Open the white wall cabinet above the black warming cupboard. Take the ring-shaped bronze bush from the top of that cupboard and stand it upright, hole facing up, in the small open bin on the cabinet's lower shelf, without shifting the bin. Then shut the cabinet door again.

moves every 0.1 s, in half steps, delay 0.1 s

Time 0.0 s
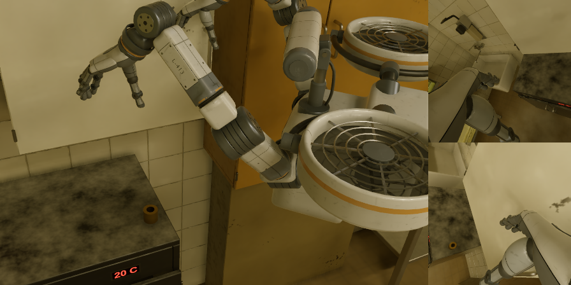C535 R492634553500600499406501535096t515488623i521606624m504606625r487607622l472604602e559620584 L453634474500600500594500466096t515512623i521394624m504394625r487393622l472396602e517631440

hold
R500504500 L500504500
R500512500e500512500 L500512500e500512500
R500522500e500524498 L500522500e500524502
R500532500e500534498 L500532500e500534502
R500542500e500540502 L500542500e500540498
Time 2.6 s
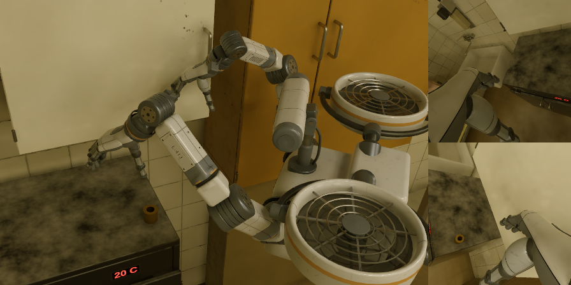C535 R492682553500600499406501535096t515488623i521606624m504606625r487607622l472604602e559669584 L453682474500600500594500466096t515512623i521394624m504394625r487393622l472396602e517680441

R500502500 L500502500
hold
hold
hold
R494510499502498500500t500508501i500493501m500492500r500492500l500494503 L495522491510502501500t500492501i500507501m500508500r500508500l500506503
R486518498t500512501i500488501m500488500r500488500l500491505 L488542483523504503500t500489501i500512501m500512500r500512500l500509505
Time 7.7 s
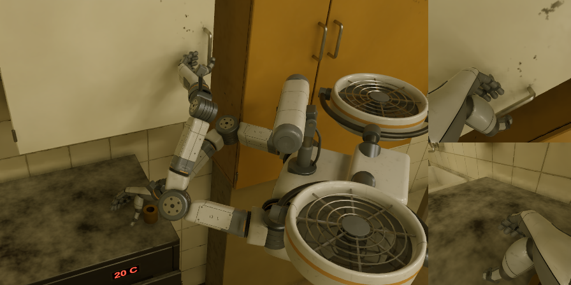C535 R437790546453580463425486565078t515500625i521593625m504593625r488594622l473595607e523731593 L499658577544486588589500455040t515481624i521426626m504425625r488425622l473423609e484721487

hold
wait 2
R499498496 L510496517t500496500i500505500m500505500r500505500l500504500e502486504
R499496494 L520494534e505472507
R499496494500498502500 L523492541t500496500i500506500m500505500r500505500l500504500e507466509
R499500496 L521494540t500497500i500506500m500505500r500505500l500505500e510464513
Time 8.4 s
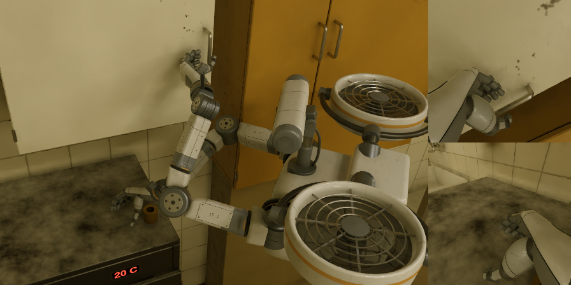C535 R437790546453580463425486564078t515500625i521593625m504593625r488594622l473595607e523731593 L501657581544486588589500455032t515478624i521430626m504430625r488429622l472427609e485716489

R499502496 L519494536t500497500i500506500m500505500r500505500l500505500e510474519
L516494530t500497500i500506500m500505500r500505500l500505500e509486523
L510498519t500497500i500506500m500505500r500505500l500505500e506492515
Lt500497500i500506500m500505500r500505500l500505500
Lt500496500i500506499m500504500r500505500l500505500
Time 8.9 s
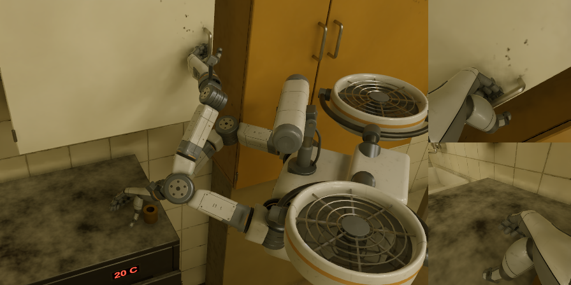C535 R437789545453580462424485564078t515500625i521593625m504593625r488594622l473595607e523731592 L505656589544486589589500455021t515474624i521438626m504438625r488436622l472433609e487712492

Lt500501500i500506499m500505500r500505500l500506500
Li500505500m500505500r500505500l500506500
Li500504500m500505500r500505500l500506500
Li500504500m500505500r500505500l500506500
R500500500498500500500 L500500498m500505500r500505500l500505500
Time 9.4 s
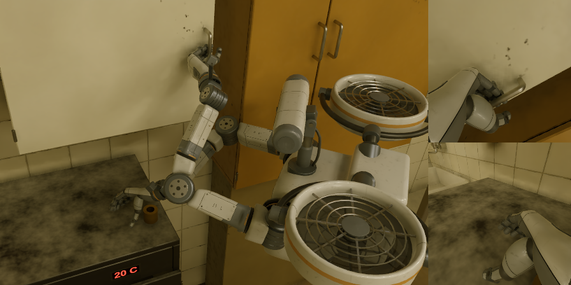C535 R437790545453580462424485564078t515500625i521593625m504593625r488594622l473595607e523731592 L505656589544486589589500455012t515474624i521447625m504445625r488445622l472443609e487712492

L504500485t500491499i500503499m500501499
R500500500496502501500 L511498472500502500500t501480495i499509496m500503498r500505500l501504500e495494474
R500500500496504501500 L515498458t502472490i499515493m500505497l501502499e491498463
R500500500494506501500 L519498445500504500500t503476490i499515493m500505497l501503499e491502461
R500500500494506501500 L520498437500504500500t502484493i498513494m500505498r500502500e490506457
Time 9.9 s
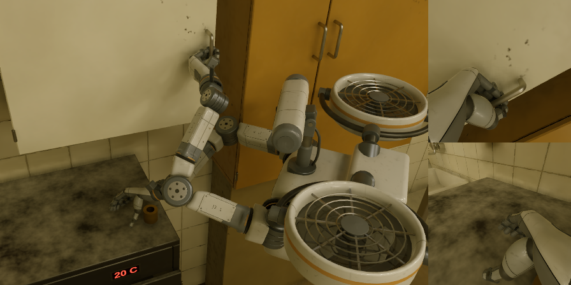C535 R437790545452578461426487566078t515500625i521593625m504593625r488594622l473595607e523732593 L507656582545486588589500454000t516458620i523451624m504451623r487451622l473449609e486712486

R501500504496508499500 L518500433500504500500t502487495i495511496e492506453
R502498502496508497500 L515502428t503484493i494511495m501505498e493508446
R504496499496508497500 L516502419500502500500t504483492i494513494m501506498e496506440
R506494501497508494500 L513502410i496517492
R506492503499508494500 L510502402
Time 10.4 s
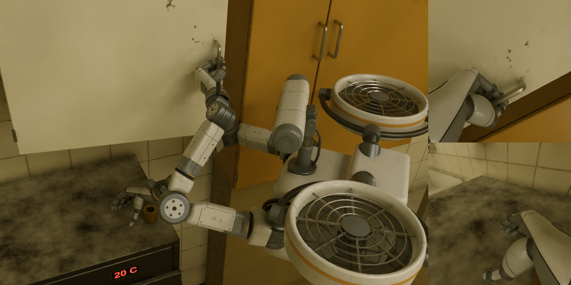C535 R438789545451578461431492571078t515500625i521593625m504593625r488594622l473595607e523732593 L512656562547485587588500452000t514455620i522452625m504452624r487453622l473449609e484714471

R508490503501508492500 L507502396500498502500t504482492m500506497
R510490503501510492500 L505500395500496502500t504481492i497518491m500507497
R511488505503510492500 L500500393498494500500
R513488504503510492500 L495502396498494500500t505480491i497518491
R513486504505510491500 L491502396500492500500m502506497
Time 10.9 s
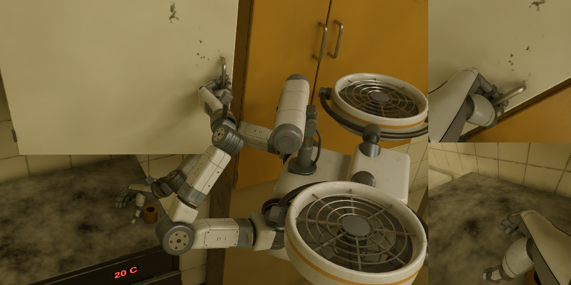C535 R440786547453581466437496577078t515500625i521593625m504593625r488594622l473595607e522728592 L514656534544486589589500455000t513456621i521452625m503454624r487453622l473450609e488718449

R513486504507510491500 L487502397500490500500
R515486506507510491500 L482500393500488500500
R515488506507508493500 L478500394500488500500
R515488504507508493500 L473500397500488500500
R517488506507510493500 L469498399500486500500m502507496
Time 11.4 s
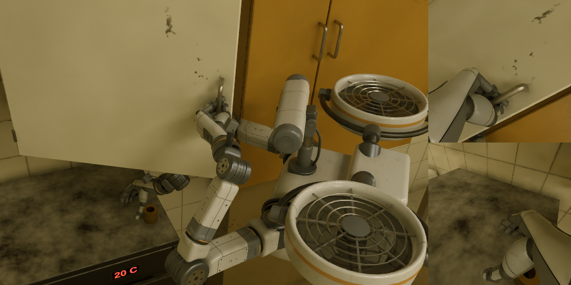C535 R445783549456586475443495582078t515500625i521593625m504593625r488594622l473595607e521724590 L510656506535486593594500465000t513455621i521453625m503453624r488453622l473450609e498726432

R517490504507508495500 L467498399502486500500
R515492504507508495500 L463498400502486500500
R515494504507508495500e497488490 L459498400500486500500
R517496504508508497500e497488490 L457498403500486500500
R519496506508506497500e499490496 L454498405502486500500
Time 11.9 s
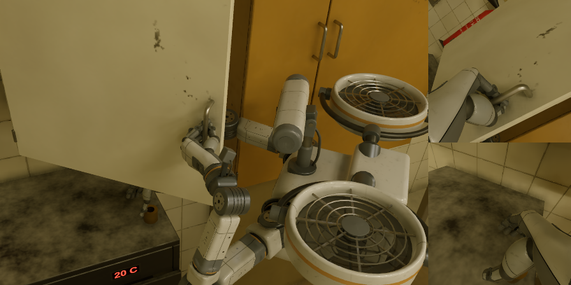C535 R449780550459590484450492586078t515500625i521593625m504593625r488594622l473595607e521721588 L500656479522486596597499477000t515456621i521452625m506453625r487453622l473450609e504731425

R519496506508506497500e499490496 L450498408502486502500
R519498504508506497500 L446498410500486502500
R517498504508504497500 L444498410500484500500
R517498504508504497500 L442498413500482500500
R519500506508504497500 L439498417502482500500
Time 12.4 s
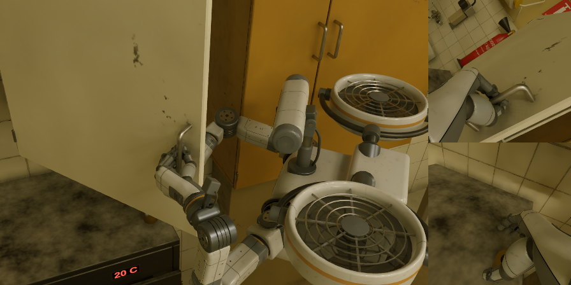C535 R454780552460592492454488588078t515500625i521593625m504593625r488594622l473595607e520720587 L487656457511486598599500489000t515456621i522452625m507453625r487453622l473450609e508730422

R519500506508504497500 L435498420502478500500
R521498505508504499500 L431498418500476500500
R519498504508502499500 L429498420502474500500
R517500504508502497500 L430496426502472502500
R517500504508502497500 L435496436502474502500
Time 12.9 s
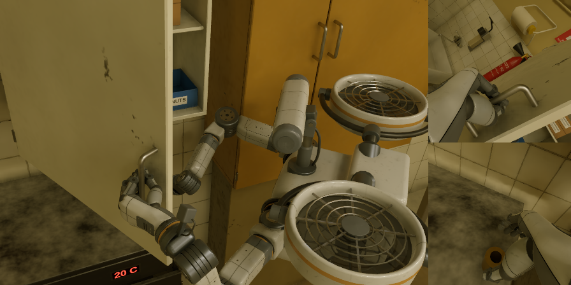C535 R459779554462593501457482588078t515500625i521593625m504593625r488594622l473595607e520719586 L467656434490485598599500510000t515456621i522452625m507453625r487453622l473450609e513722418

R515500504506502497500 L445498447502476500500
R510500501504502499500 L466498468
L488498487500492500500
hold
R500500500
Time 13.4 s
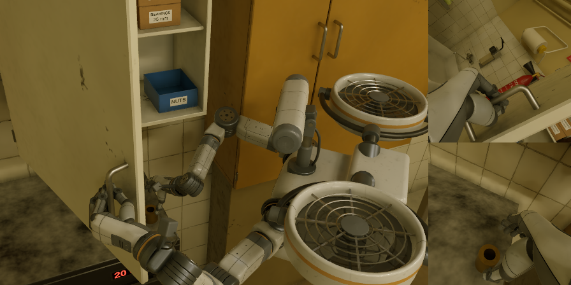C535 R462779554463593505458479588078t515500625i521593625m504593625r488594622l473595607e520719586 L457656426477486596597500523000t515456621i522451625m507453625r487453622l473450609e512719420

R498502500500498498500t500503500i500494500m500495500r500495500l500496502
R496518502501498496500
R495534505503498492500t500503500i500494500m500495500r500495500l500496501
R494540503503496494500t500503500i500494500m500495500r500495500l500493501
R494536501502496498500t500503500i500494500m500495500r500495500e498512496
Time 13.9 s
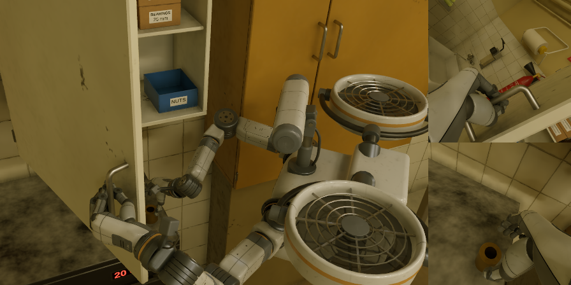C535 R461784555467594506455479587069t515503625i521587625m504588625r488589622l473589609e520722585 L457656426477486596597500523000t515456621i522451625m507453625r487453622l473450609e512719420

R494534501500496500500t500503500i500495500m500495500r500495500l500494500
R494530501500496500500t500503500i500495500m500495500r500495500l500496500
R496528501500496500500t500503500i500495500m500495500r500495500l500496500
R498524498500496502500t500503500i500495500m500495500r500495500l500495500
R500514498t500504500i500495500m500495500r500495500e501518504
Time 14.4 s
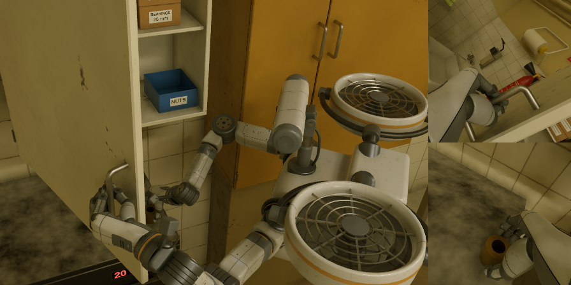C535 R459793556467594505452479585057t515507625i521579625m504580625r488582622l473581609e519725585 L457656426477486596597500524000t515456621i522451625m507453625r487453622l473450609e512719420

Rt500504500i500495500m500495500r500495500l500496500
R500500500t500504500i500501500m500495500r500495500l500495500
Rt500505500i500501500m500499500r500495500
Rt500505500m500501500r500495500l500495500
Rt501516498i500491499m500495499r500495500l500497500
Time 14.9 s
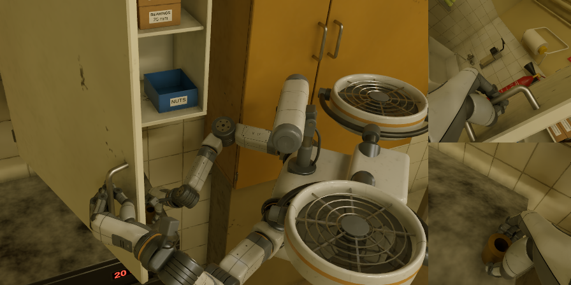C535 R459795556467594505451479585048t515513625i521576625m504575626r488573622l473573609e519727585 L457656426477486596597500524000t515456621i522451625m507453625r487453622l473450609e512719420

Rt502532492i499482496m500489497
Rt504543485i499475493m500484495
hold
R502494500t503543484i499473492m501481494r500497500l500497500
R502480500500498500500t503542485e506496513
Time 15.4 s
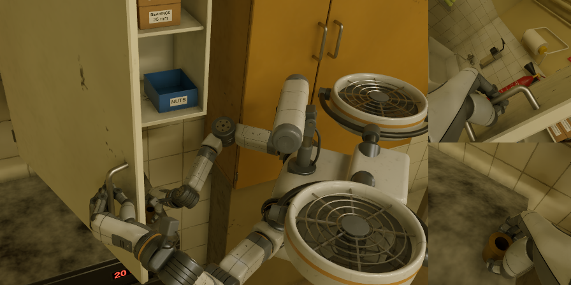C535 R459795556467594504451479585042t516518624i521575625m503575626r488569622l472571609e519727585 L457656426477486596597500524000t515456621i522451625m507453625r487453622l473450609e512719420

R500462500500494500500i500472492
R494442503501486504500
R488424502501476506500t503543484i500474493
R484410498502472504500
R481402492502474502500e521440522
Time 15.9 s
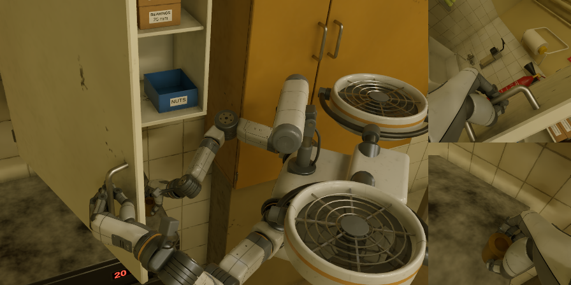C535 R457782556465594500441478578042t516517625i522573626m504574626r488566622l472568609e523720592 L457656426477486596597500524000t515456621i522451625m507453625r487453622l473450609e512719420

R485398490502482498500e517438508
R491396491503490496500e514444498
R499394494502500498500e513448494
R508396501502506498500e513452492
R515396506500510498500e517450494
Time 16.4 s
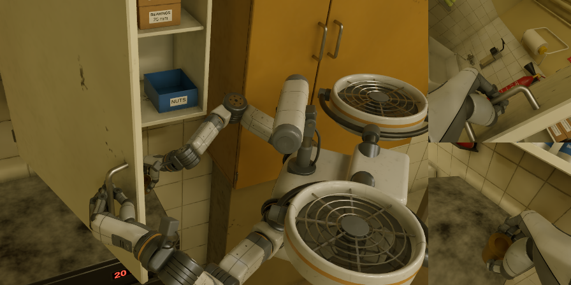C535 R454757554467594498433478571042t515517625i522573626m504574626r488566622l472568609e526708593 L457656426477486596597500524000t515456621i522451625m507453625r487453622l473450609e512719420

R522398511500512498500e521446493
R525400519500514500500e527442492
R527404525500516502500e530448494
R530406530500518502500e530456498
R531410536500520502500e528462500
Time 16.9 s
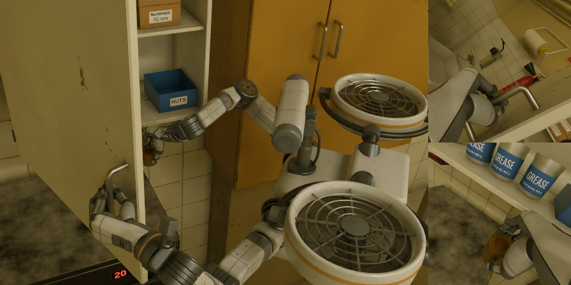C535 R460728559467594502443478579042t515517625i522573626m504574626r488566622l472568609e534691591 L457656426477485596597500524000t515456621i522451625m507453625r487453622l473450609e512719420

R530412547500522502500e531466502
R529416553500522502500e533468504
R525420557500522502500e536464501
R524424559500522502500e540460495
R519432556500518502500e533468492
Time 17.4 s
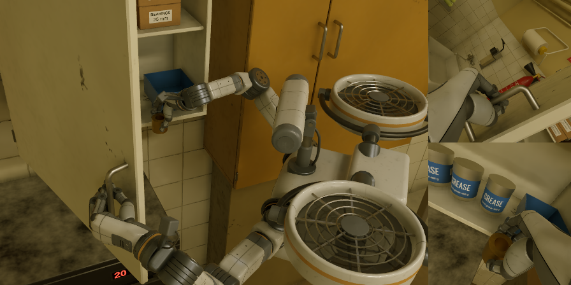C535 R467706573467594508460478589042t515517625i522573626m504574626r488566622l472568609e543682591 L457656426477485596597500524000t515456621i522451625m507453625r487453622l473450609e512719420

R512444547500514502500e522480495
R508466527
R503486508
hold
hold
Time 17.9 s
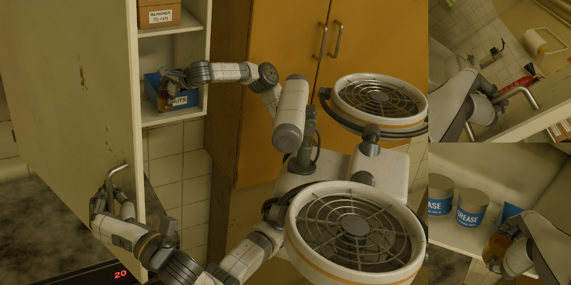C535 R469696582467594511468478592042t515517625i522573626m504574626r488566622l472568609e546679591 L457656426476485596597500524000t515456621i522451625m507453625r487453622l473450609e512719420

hold
hold
hold
R503498496
hold
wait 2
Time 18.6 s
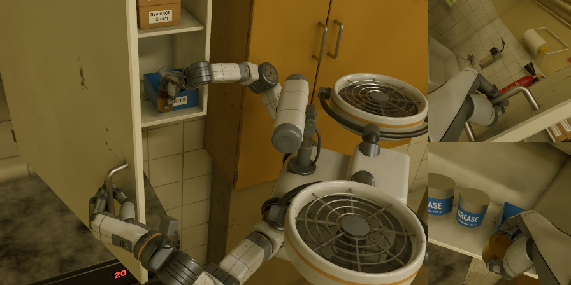C535 R469697581467594511468478592042t515517625i522573626m504574626r488566622l472568609e546679591 L457656426476485596597500524000t515456621i522451625m507453625r487453622l473450609e512719420

R505474524500508498500
R510452547500516498500
R510454561500518500500
R506468566502518500500
R501484570502518500500
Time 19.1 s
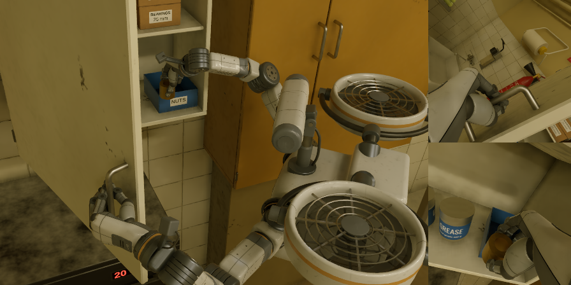C535 R471689594469594515480478595042t515516625i522573626m504574626r488566622l472568609e546678590 L457656426476485596597500524000t515456621i522451625m507453625r487453622l473450609e512719420

R496502565502518500500
R493518555504518499500
R492528547506518499500
R491534539504518498500e486512502
R490536534502520498500t505544484i498474492e483514496
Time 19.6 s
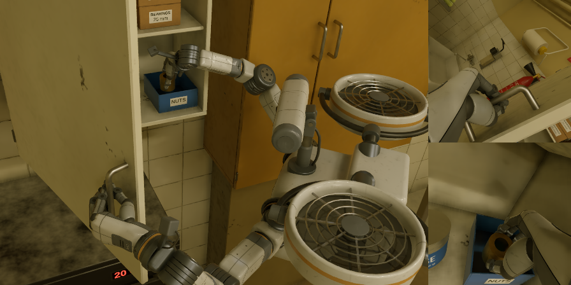C535 R469694609474594523495475597042t515516625i522573626m504574626r488566622l472568609e543682592 L457656426476485596597500524000t515456621i522451625m507453625r487453622l473450609e512719420

R492538529498522500500e479518497
R495538527494524503500e480520501
R499538522495524505500e482518502
R500538514496522502500e484520500
R501536506498516500500e488516500
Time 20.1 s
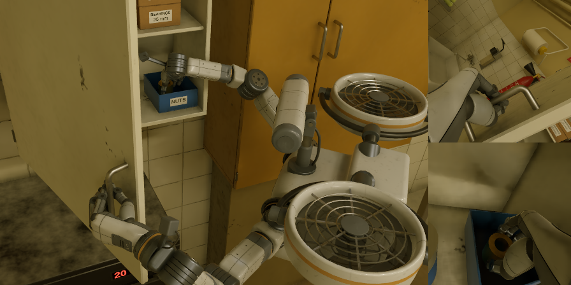C535 R467706616478594525516479596042t516516625i521573626m504574626r488566622l472568609e538687592 L457656426476485596597500524000t515456621i522451625m507453625r487453622l473450609e512719420

R500528500500510500500e492510501
R501514496500506500500e496504499
hold
R502502498
hold
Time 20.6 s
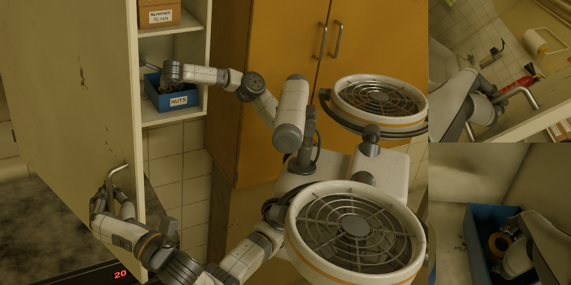C535 R467710617479594525522479595042t516517625i521573626m504574626r488566622l472568609e537688592 L457656426477485596597500524000t515456621i522451625m507453625r487453622l473450609e512719420

R502504498t502534490i499480494m501487496
R502500498t500512498i499493499m500495499
R500498498t500499500i500501500m500501500r500501500l500501500
R500498498t500497500i500503500m500503500r500504500l500504500 Lt503480491
Rt500496500i500505500m500505500r500506500l500506500
Rt499488499i500514499m500514499r500519500l500517500
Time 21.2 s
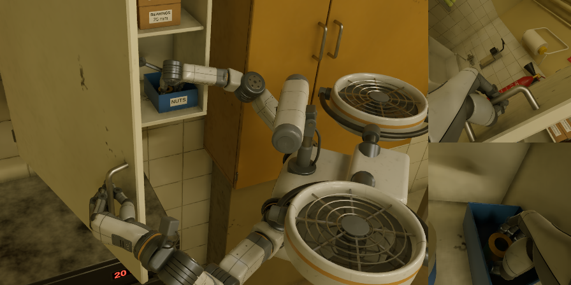C535 R467710616479594525521479595048t517514625i521577626m504577626r488568622l472570609e537688592 L457656426477485596597500524000t515455621i522451625m507453625r487453622l473450609e512719420

R502496500t499491499i500510499m500510499l501515500
R502486500501494496500t499496500i500505500m500505500
R500472500505488493500t499502500l500503500
R501456496507484495500l500502500
R503448490510482499500i500499500
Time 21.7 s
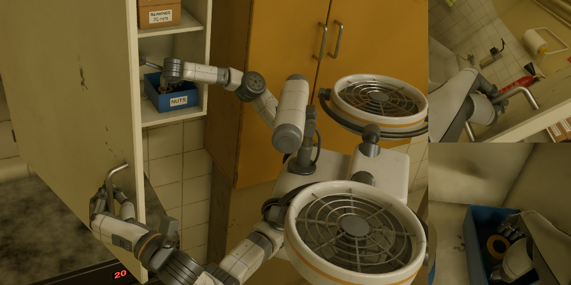C535 R468707616481595526516477596066t515506624i521587625m504587626r488586622l473587609e537687591 L457656426477485596597500524000t515455621i522451625m507453625r487453622l473450609e512719420

R503444477510478503500
R504446465511476505500
R504452451511476505500
R503462445508476503500
R503478463504484501500 Lt504480490
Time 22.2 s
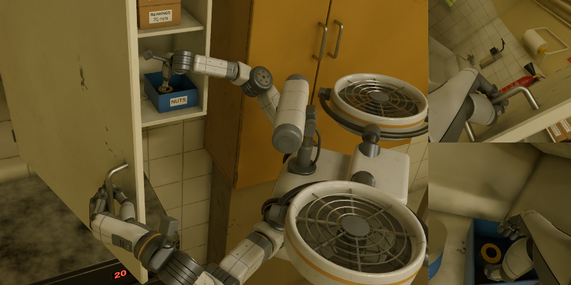C535 R468692608472591530495467594064t515507624i521586626m504586626r488586622l473588609e543681589 L457656426477485596597500524000t515455621i522451625m507453625r487453622l473450609e512719420

R502492488
hold
hold
R493504465504488501500e507492495
R489510427510476503500
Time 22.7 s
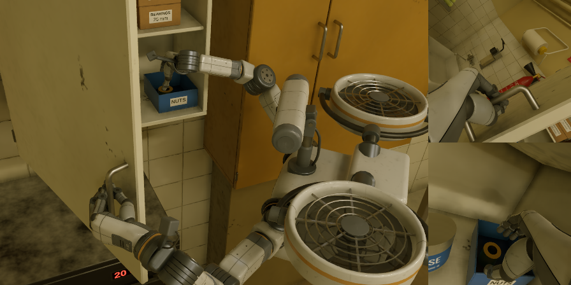C535 R468690604470591530490466594064t515507624i521586626m504586626r488586622l473588609e544679589 L457656426477485596597500524000t515455621i522451625m507453625r487453622l473450609e512719420

R488514409513470504500
R486520407511466507500
R486528409509466505500e499498494
R486540407507468505500e495500491
R487550411504470503500
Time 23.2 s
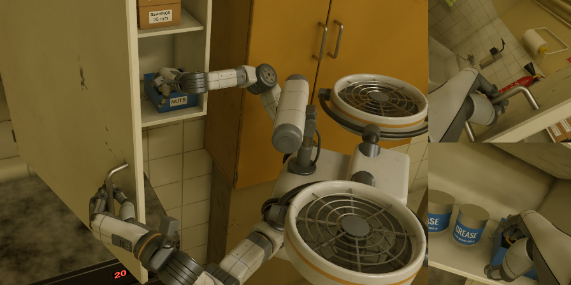C535 R464695582459586529468457584064t515507624i521586626m504586626r488586622l473588609e545679588 L457656426476485596597500524000t515455621i522451625m507453625r487453622l473450609e512719420

R485558417502470504500
R482564424501472504500
R481570428500472502500
R478576438498472502500e473522497
R477580448496474502500e474526499 L504500499500502500500
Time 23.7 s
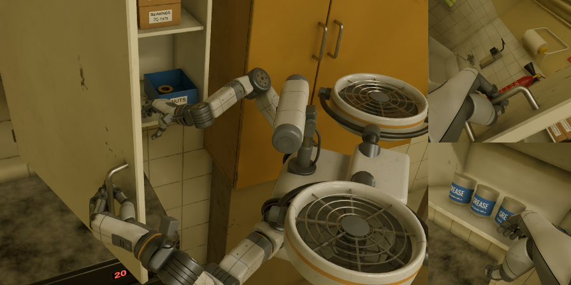C535 R458713558449584517446453570064t515507624i521586626m504586626r488586622l473588609e538684586 L457656426477485596597500524000t515455621i522451625m507453625r487453622l473450609e512719420

R477574463496480501500e474530503 L513498506500506500500
R479566475494484501500e479530507 L527498519500510500500
R482554484494486503500 L545500535500514500500
R487548490496490502500 L561500551500520500500
R485546494496492501500 L571500564500524500500
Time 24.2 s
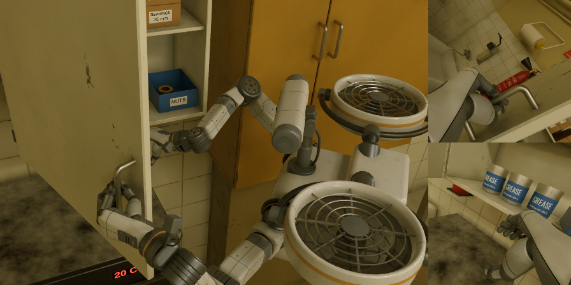C535 R452731549445584505436455562064t515507624i521586626m504586626r488586622l473588609e532691587 L463656431485485598599500515000t515455621i522451625m507453625r487453622l473450609e514723418

R483550494496490501500 L571500569498526500500
R481554494496490502500 L572502575498524500500
R483552496495492505500e486528504 L568502578500522500500
R483554496494492503500e486528504 L567502580500520500500
R483552496496492502500e486530504 L563502581498520500500
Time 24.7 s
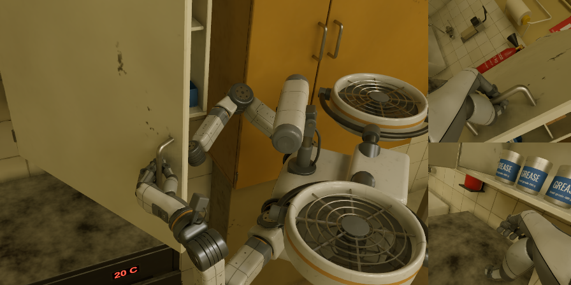C535 R448744548444583498432456559064t515507624i521586626m504586626r488586622l473588609e528698589 L481656449504485599600500496000t515455621i522451625m507453625r487453622l473450609e512728419

R484554498497494504500e484536504 L559502585498518500500
R486552500495494505500e486536504 L556500588500516500500
R488550500495494505500 L552500590500516500500
R488550502495496505500e489548511 L550502594500516500500
R488546502493496507500e490558513 L544500595500514500500
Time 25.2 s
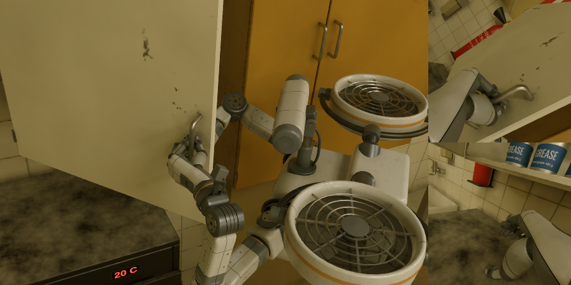C535 R443759547441581491430456556064t515507624i521586626m504586626r488586622l473588609e525707590 L497656472519485597598500481000t515455621i522451625m507453625r487453622l473450609e507731423

R488546502493496507500 L540500596500514500500
R490542501493498507500e495550509 L534500594500514500500
R492540501493498507500e500554514 L531502597500514500500
R492536501491498505500 L527502601500514500500e470474532
R492534503491500505500 L523500602500514500500
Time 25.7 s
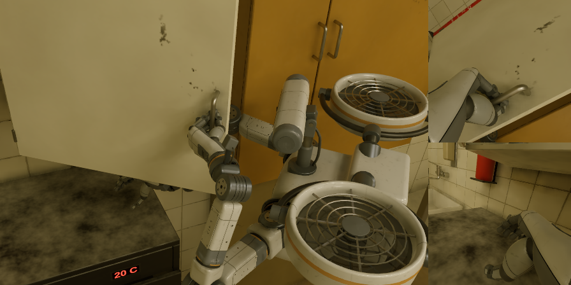C535 R440772547437576483431455557064t515507624i521586626m504586626r488586622l473588609e523724594 L509656500532486594595500468000t515455621i522451625m507453625r487453622l473450609e502726427

R494530501489502507500 L519500604500514500500i497518491
R496528501489502507500e502542504 L513500603500512500500
R496526501489502507500e505542505 L509500606500512500500
R496522502489502507500e504542501 L505500604500510500500
R496520502489504507500 L499500603500508498500
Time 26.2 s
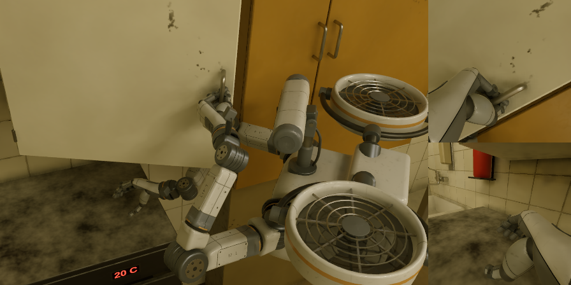C535 R439779547432570477435457562064t515507624i521586626m504586626r488586622l473588609e524735594 L514656529544486589590500456000t515455621i522452625m507453625r487453622l473450609e491717444

R498518502489504507500 L495500603500506498500
R498516500489504507500 L489500604500504498500
R498514502489504507500e506530501 L485500603502502500500
R498512502491504507500e508532503 L481500601
R499510504491504505500e508530501 L478500598500500498500
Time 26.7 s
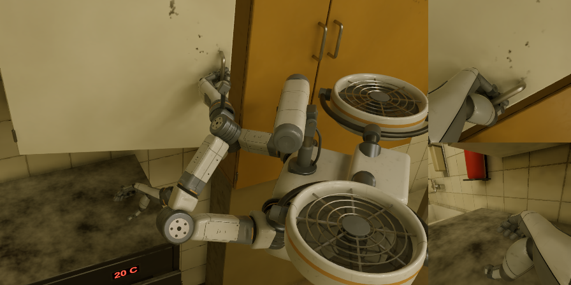C535 R438783547427563473440459568064t515507624i521586626m504586626r488586622l473588609e525741594 L514656554548486587587500452000t515455621i522452625m507453625r487453622l473450609e486712462

R499506504493504505500e508524501 L475500588500498498500
R498504502494504503500 L474500578t502487494i498513494m498506497
R498502502e506518501 L472498568500496500500t501496498i499509497m497503499
R498502500498502502500e506518499 L471498560500494498500t501505500i501504498m498500500
Re504512499 L475500554500494498500t501506501i504504499m499499500l500499500
